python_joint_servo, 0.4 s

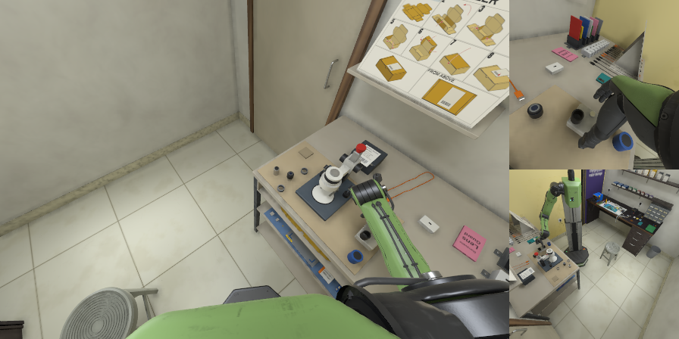R joints -5 33 98 -112 140, 327 -459 109, 18 -15 -97, -74 -68 -3, 86, tips 15 -4 124, 21 98 125, 4 97 125, -12 98 122. Torso joints 897. Base. Camera 122 -8 801, 57 -6 -82, -11 -99 0
arm.servo_j([-0.087, 0.574, 1.715, -1.948, 2.435])
arm.gripper.move(0.086)
arm.move_thumb(0.015, -0.004, 0.124)
arm.move_index(0.021, 0.098, 0.125)
arm.move_middle(0.004, 0.097, 0.125)
arm.move_ring(-0.012, 0.098, 0.122)
torso.move(0.897)
base.move(0.000, 0.000, 0.000)

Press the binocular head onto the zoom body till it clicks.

arm.servo_j([-0.033, 0.547, 1.574, -1.970, 2.495])
arm.gripper.move(0.087)
